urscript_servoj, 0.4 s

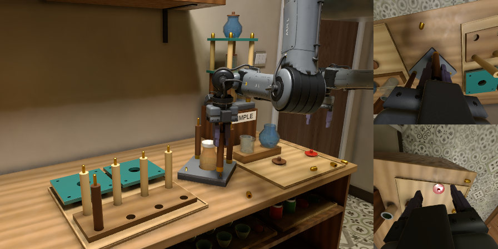R joints -21 -1 4 111 25 -91 42, 300 -300 943, 0 0 -100, -95 -31 0, 72. L joints -19 15 -19 116 72 -97 112, 271 275 967, 0 0 -100, 33 94 0, 23. Torso joints 664. Base. Camera -466 886 1292, 81 -52 -27, -54 -84 1
servoj([-0.3601, -0.0230, 0.0707, 1.9440, 0.4447, -1.5845, 0.7348]) # right
rq_move(60) # right
servoj([-0.3403, 0.2620, -0.3286, 2.0187, 1.2600, -1.6988, 1.9471]) # left
rq_move(193) # left
set_torso([0.664])
set_base([0.000, 0.000, 0.0000])

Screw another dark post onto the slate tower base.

servoj([-0.3604, -0.0236, 0.0719, 1.9445, 0.4444, -1.5844, 0.7338]) # right
servoj([-0.3304, 0.2310, -0.3532, 1.9965, 1.2158, -1.6691, 2.1121]) # left
rq_move(255) # left
set_base([0.000, 0.000, 0.0001])
